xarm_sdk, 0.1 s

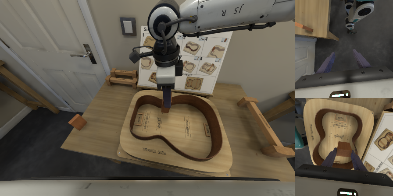R 402 -83 172, 0 -19 -98, 99 -16 3, 56. L 144 475 125, 1 -17 -99, -100 -10 0, 74. Base. Head 0 50. Camera 147 0 480, 64 0 -77, 0 -100 0
right.set_servo_cartesian([401.7, -82.8, 171.8, 178.2, 10.6, 80.2])
right.set_gripper_position(374)
left.set_servo_cartesian([144.0, 474.9, 125.4, 179.9, -9.9, -84.4])
left.set_gripper_position(494)
base.move(0.0, 0.0, 0.0)
head.move(0.1, 50.3)

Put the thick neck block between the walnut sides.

right.set_servo_cartesian([392.2, -27.0, 156.7, 179.1, 10.0, 80.3])
right.set_gripper_position(310)
left.set_servo_cartesian([144.0, 475.0, 125.2, 179.9, -10.0, -84.4])
